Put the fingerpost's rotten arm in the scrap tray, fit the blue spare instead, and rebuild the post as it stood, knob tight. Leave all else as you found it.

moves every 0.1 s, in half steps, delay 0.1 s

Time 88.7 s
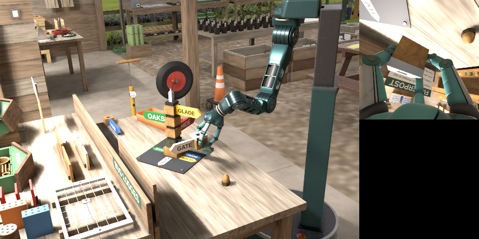C522 R516679628451582469551498414047t500440655i515509655m485509655e595653677

R506608483498510501500
R503596490498508501500
R502576495
R501554497
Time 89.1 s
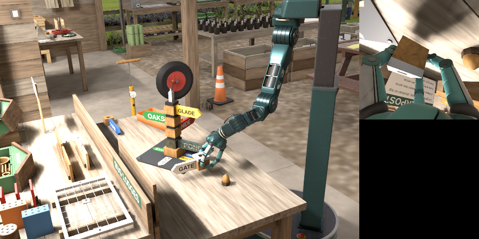C522 R517704624449582473544498410047t500440655i515509655m485509655e597653675

R500534500
R501522502
R501510502
hold
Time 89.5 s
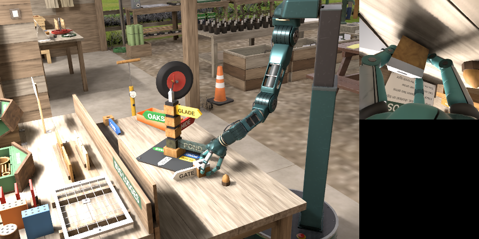C522 R517714624449582473543497410047t500440655i515509655m485509655e596652674

hold
Rt500507500i502501500m498501500
Rt500481497i504502500m496502500
Rt500474494i505503500m495503500
Rt500471491
Rt500485496i501500499m499501499
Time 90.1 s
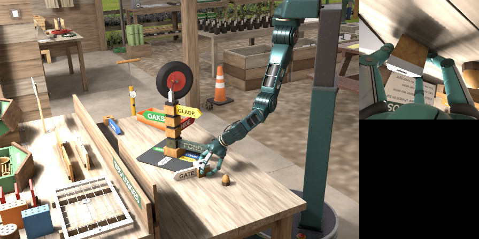C522 R517713624449581473543497410061t500426653i518511655m482510655e596652674

Rt500497501
Rt500507504i499499498m501499498
Rt500509503
Rt500507502
